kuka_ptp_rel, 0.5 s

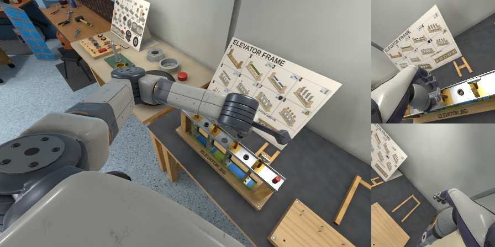R joints 117 89 -67 107 -86 102 -161, 392 -470 557, 0 0 -100, 100 0 0, 96, tips 15 -12 123, 21 106 124, 4 106 125, -13 107 122, -28 104 102. L joints 68 33 -78 126 37 -95 82, 470 56 244, 0 -2 -100, -100 5 0, 22, tips 15 -28 124, 24 -65 126, 6 -65 125, -9 -40 66, -21 -39 60. Torso joints 856. Base. Camera 112 42 701, 51 34 -79, 56 -83 0

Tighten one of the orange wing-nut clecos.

R: PTP_REL {A1 0.17, A2 -0.13, A3 0.19, A4 0.35, A5 0.07, A6 0.30, A7 0.43}
L: PTP_REL {A1 11.00, A2 -7.16, A3 -13.93, A4 -5.55, A5 8.55, A6 -8.45, A7 32.00}
L: GRIP(6.0)
L: SET_thumb({thumb_x 0.1, thumb_y -7.8, thumb_z 0.0})
L: SET_index({index_x 0.1, index_y 8.4, index_z -0.3})
L: SET_middle({middle_x 0.0, middle_y 9.2, middle_z 0.0})
